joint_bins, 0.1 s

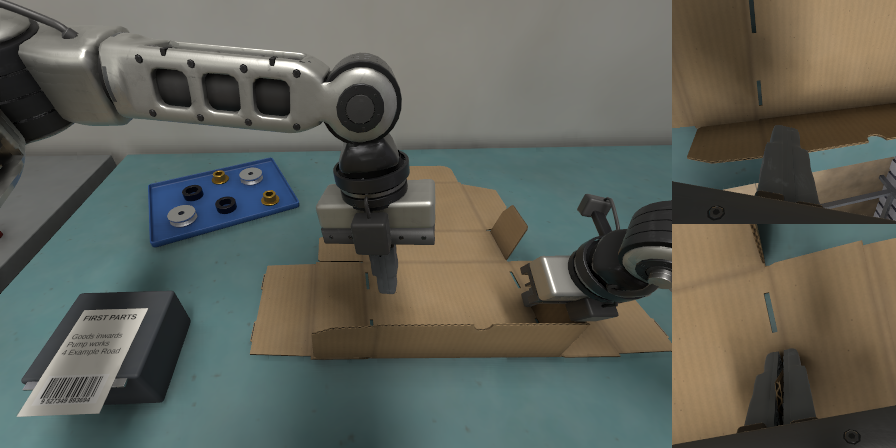R joints 78 60 -90 120 -118 70 -128, 445 -210 18, 36 8 -93, 22 -98 0, 3. L joints 100 26 -95 110 106 -75 79, 357 8 110, -10 -22 -97, -3 -97 22, 0. Torso joints 306. Base. Head 12 42. Camera 121 18 406, 73 16 -67, 21 -98 0

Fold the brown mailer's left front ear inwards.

128 128 128 128 128 128 128 7 130 138 127 140 135 119 131 1 128 128 128 128 128 128
